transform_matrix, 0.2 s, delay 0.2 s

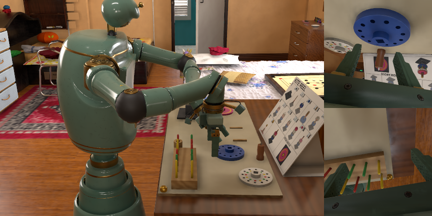R 461 -348 180, -1 -1 -100, 6 -100 0, 110. L 518 -79 85, 58 -34 -74, 51 86 0, 57. Base. Camera 381 -1464 730, -7 93 -35, 100 7 -3
right matrix: 0.998 0.058 -0.005 0.461 0.058 -0.998 -0.005 -0.348 -0.006 0.005 -1.000 0.180; gripper: 0.110
left matrix: -0.636 0.506 0.583 0.518 0.375 0.863 -0.340 -0.079 -0.675 0.003 -0.738 0.085; gripper: 0.057
base: 0.000 0.000 0.000

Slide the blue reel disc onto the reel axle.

right matrix: 0.998 0.058 -0.006 0.461 0.058 -0.998 -0.005 -0.348 -0.006 0.005 -1.000 0.180
left matrix: -0.635 0.507 0.584 0.517 0.376 0.862 -0.340 -0.079 -0.675 0.004 -0.737 0.082
